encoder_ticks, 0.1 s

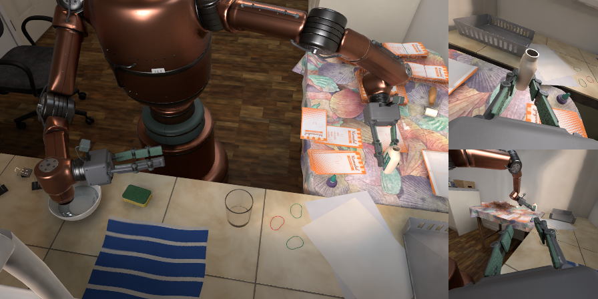R joints 58 13 -29 57 -59 83 -106, 579 158 197, -42 91 -5, 84 41 36, 56. L joints 93 78 146 74 -58 -89 51, 394 833 92, 90 15 -42, 17 -99 0, 30. Torso joints 271. Camera 1136 456 925, -64 -12 -76, -17 99 -1
2711,2193,1715,2697,1378,2988,839,56,3109,2930,3708,2892,1391,1031,2626,30,271

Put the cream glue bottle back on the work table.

2710,2191,1713,2690,1380,2990,832,56,2933,2857,3732,2845,1547,990,2693,27,274
